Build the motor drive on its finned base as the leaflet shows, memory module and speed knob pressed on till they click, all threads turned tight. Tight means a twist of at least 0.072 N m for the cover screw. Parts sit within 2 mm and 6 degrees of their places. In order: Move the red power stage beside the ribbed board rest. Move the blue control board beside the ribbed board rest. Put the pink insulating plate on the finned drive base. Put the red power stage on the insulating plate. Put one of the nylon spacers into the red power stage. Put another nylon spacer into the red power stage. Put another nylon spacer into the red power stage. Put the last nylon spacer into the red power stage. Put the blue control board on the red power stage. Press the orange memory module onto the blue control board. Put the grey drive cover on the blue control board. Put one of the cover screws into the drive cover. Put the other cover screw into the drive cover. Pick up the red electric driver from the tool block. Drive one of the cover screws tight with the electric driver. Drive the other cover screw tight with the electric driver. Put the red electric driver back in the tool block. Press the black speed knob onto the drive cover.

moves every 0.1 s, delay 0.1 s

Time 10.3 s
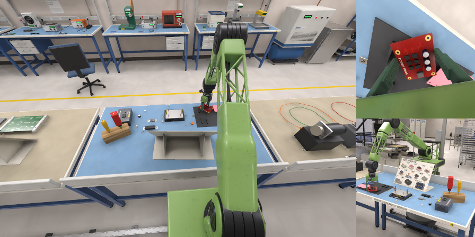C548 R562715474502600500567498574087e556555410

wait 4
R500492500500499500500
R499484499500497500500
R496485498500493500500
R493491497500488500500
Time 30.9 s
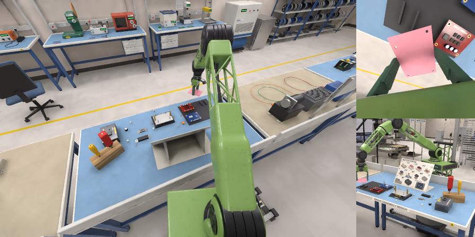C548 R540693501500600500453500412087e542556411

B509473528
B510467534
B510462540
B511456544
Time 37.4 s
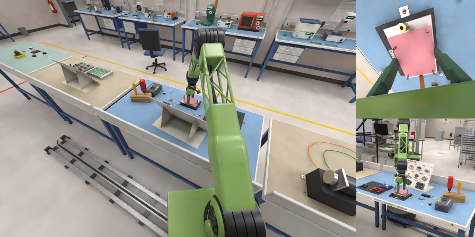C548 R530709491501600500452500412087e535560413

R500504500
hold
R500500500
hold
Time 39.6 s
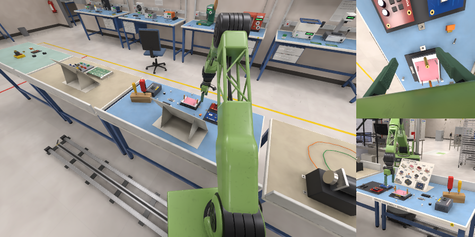C548 R561695481500600500453500412096e554546405

R550501485
R548503485500499500500
R545506487
R536511490
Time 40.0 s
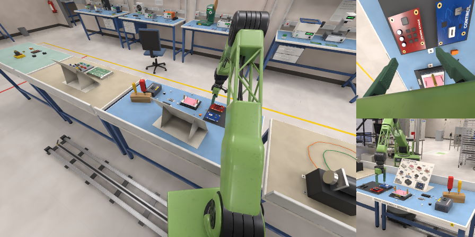C548 R583696475500600500453500412096e568544402

R526516492
R514519496
R506517498
R501510500
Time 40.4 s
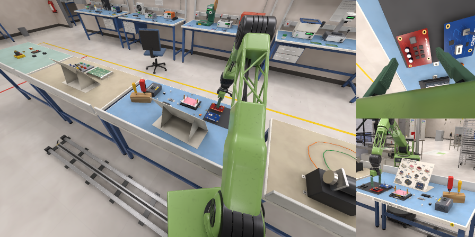C548 R592703472500600500453500412096e577547403

hold
R500500500
hold
R499502500
R497509501
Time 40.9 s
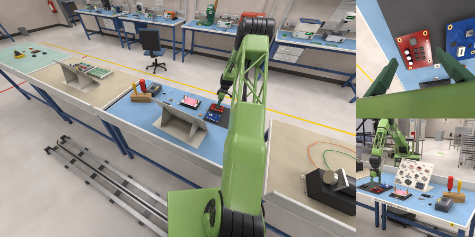C548 R593705472500600500453500412096e578549404

R495517503
R495520503
R497518501
R499513500
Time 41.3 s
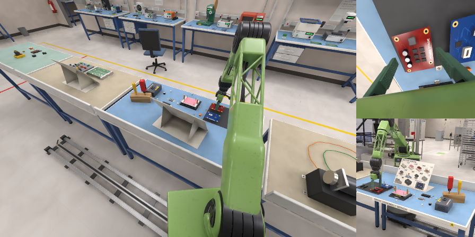C548 R591711473500600500453500412096e577554407

R500510500
R500505500
hold
hold
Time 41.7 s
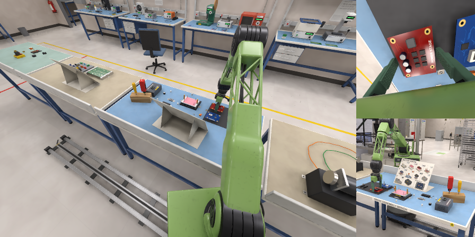C548 R591716473500600500453500412096e577557409

R500500500500500500460
R500500500500500500460
R500500500500500500460
R500500500500500500490
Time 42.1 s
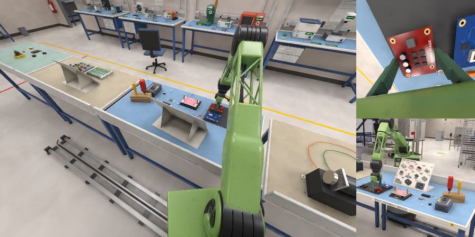C548 R591715473500600500453500412088e577557409

R500500500500500500490
R500499500500500500490
hold
hold
hold
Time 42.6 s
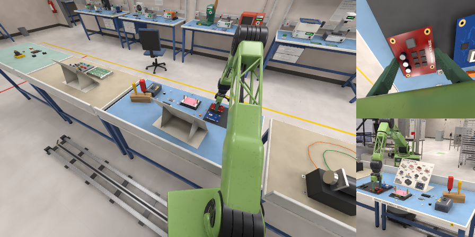C548 R591715473500600500453500412087e577557409

hold
R500500500
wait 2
R500486500
R500471500
R500458499
R500453500
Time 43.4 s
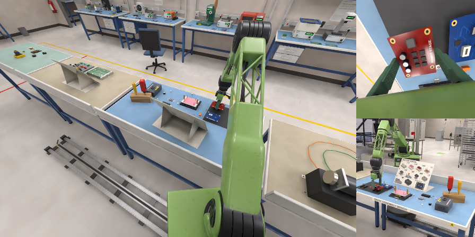C548 R591707473500600500453500412087e577552406

R500449500
R499447500
R499448501500501500500
R499450501500503500500
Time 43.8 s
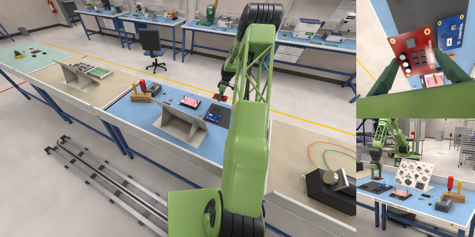C548 R591684473500600501453501412087e574538397

R496456501499507500500
R492463502499511500500
R488474504500516500500
R486484504500522500500
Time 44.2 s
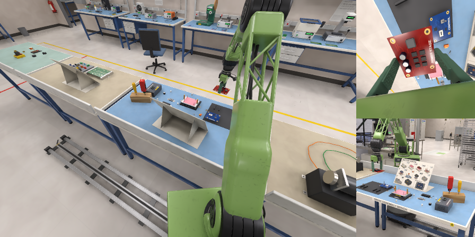C548 R588665474500600500442500419087e571527389

R482492506500527500500
R478497507500531500500
R476499507500534500500
R477500507500534500500
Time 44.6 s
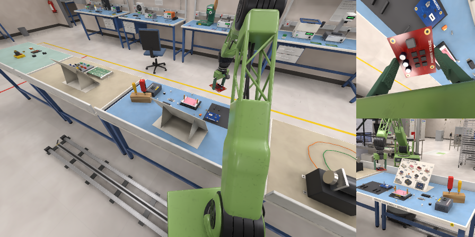C548 R579662476500600500412500452087e566525388

R477500507500534500500
R477500506500534500500
R477500506500534501500
R477500507501535500500
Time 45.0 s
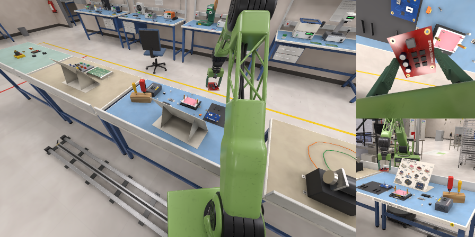C548 R569662479500600500400500503087e560526390

R477500508501535500500
R476500507500534500500
R477500507500534500500
R477500507500534500500
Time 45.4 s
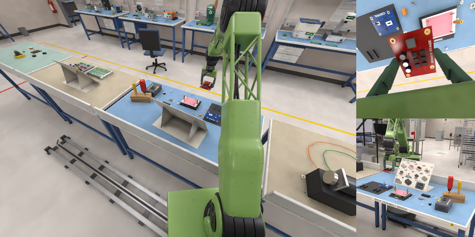C548 R559662482501600500416500554087e554527391

R476500506500534500500
R477500506500535500500
R477500507500535500500
R477500507501534500500
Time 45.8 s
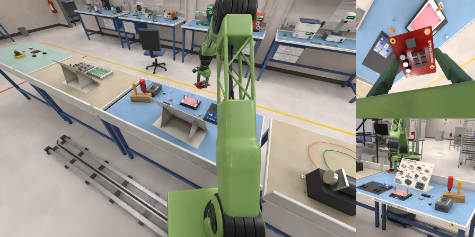C548 R548662485501600500456501590087e548529393

R477500507501534500500
R477499506500534501500
R478502506500533501500
R479505506500530500500
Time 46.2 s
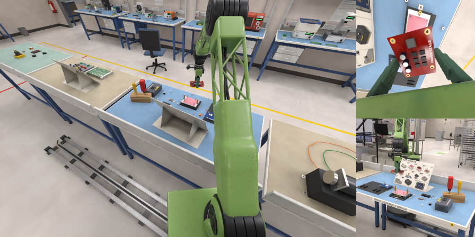C548 R538662488500600500507500600087e542531395

R482512505500525500500
R487520504500520500500
R492531503500514500500
R494540502500509500500
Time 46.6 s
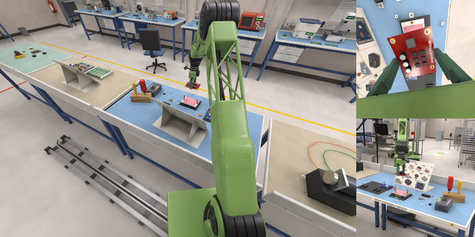C548 R531669490500600500542500591087e537536398

R496548501
R499550500501501500500
R500545500
R500538500
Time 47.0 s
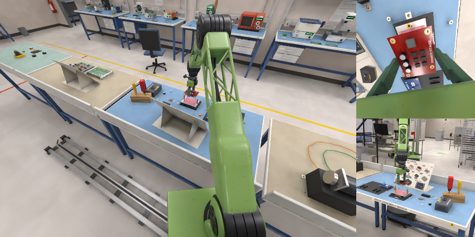C548 R530691491500600500547500588087e535547406

R500530500
R500523499
R500512499
hold
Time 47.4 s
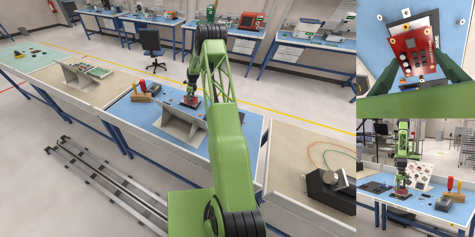C548 R530703491500600500547500588087e535556411

R500499500
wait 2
R500500500
R500501500499500500500
R500503500
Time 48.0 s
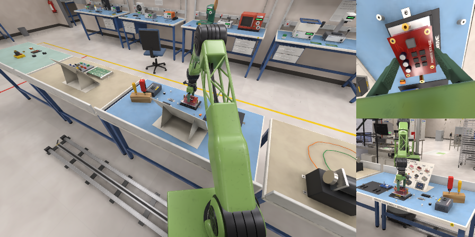C548 R530703491500600500547500588087e535556411

R500504501
R500504501
R500504500
R500505500
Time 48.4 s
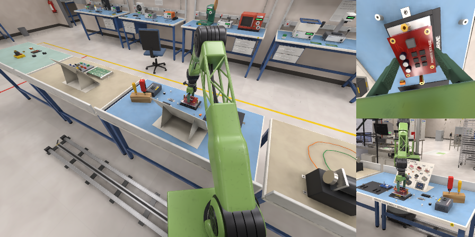C548 R530705491500600499547500588087e535558412

R500505500
R500505500
R500505500
R500505500
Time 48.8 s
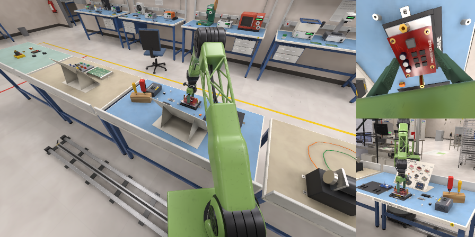C548 R530707491500600499547500588087e535559413

R500505500
R500504500
R500504500
R500505500
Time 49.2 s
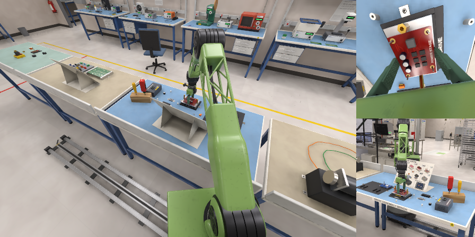C548 R530709491500600499547500588087e535561414

R500505500
hold
hold
R500501500501500500510
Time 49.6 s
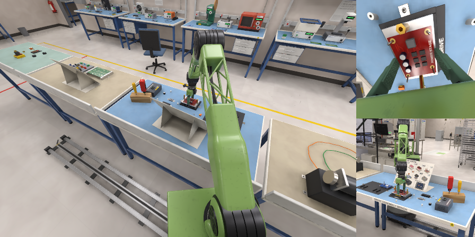C548 R530711491500600499547501588087e535562414

R500501500501500500509
hold
hold
hold
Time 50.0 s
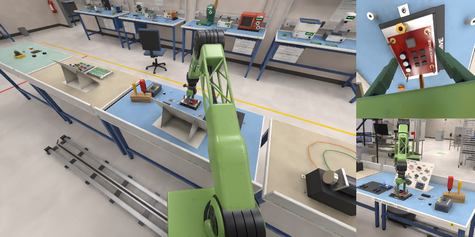C548 R530711491500600500547500588096e535562414

hold
R500495500
R500489500
R500491500
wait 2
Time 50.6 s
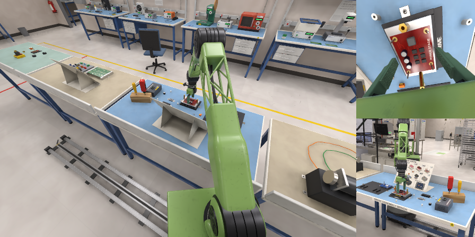C548 R530708491500600500547500588096e535559413

hold
R500486500500500500460
R499472500500500500460
R497460499500500501460
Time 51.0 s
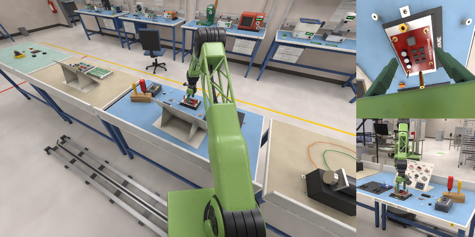C548 R530706491500600500547500588092e535558412

R494457500501500503460
R487462500502500505460
R480470499503500507470
R473482499505501509500
